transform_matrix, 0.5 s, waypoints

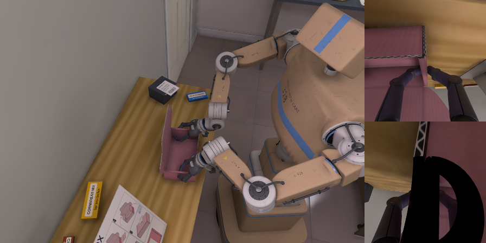R 530 -123 25, 77 -17 -61, 17 98 -7, 5, tips 0 -10 144, 0 11 143. L 519 113 57, 54 -9 -83, 17 99 0, 2, tips 0 9 145, 0 -10 145. Base. Camera 546 668 1067, -4 -64 -77, -100 5 1
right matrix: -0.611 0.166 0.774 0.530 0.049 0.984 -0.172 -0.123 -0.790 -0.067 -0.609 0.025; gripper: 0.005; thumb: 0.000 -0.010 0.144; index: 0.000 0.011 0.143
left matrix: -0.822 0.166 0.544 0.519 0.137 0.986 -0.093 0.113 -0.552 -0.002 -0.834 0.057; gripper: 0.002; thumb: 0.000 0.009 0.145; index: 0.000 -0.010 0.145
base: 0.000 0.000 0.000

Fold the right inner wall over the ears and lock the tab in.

right matrix: -0.587 0.165 0.792 0.528 0.042 0.984 -0.173 -0.122 -0.808 -0.069 -0.585 0.015; gripper: 0.010; thumb: 0.000 -0.012 0.144; index: 0.000 0.014 0.143
left matrix: -0.826 0.171 0.538 0.518 0.138 0.985 -0.100 0.112 -0.547 -0.008 -0.837 0.052; gripper: 0.000; thumb: 0.000 -0.019 0.128; index: 0.000 0.033 0.111
